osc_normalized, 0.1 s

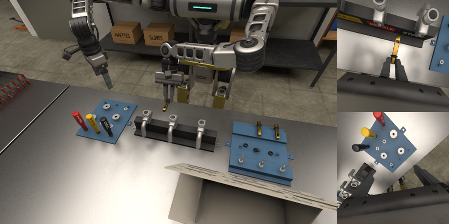R 454 -303 1056, 0 0 -100, -47 -88 0, 110. L 370 -55 945, 34 4 -94, 12 -99 0, 14. Base. Camera 896 223 1498, -60 -33 -73, -40 91 -8

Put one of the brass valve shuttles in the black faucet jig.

[0.000, 0.000, 0.000, 0.000, 0.000, 0.000, -1.00, 0.009, -0.058, 0.000, 0.000, 0.000, 0.000, 1.00, 0.000, 0.000, 0.000]
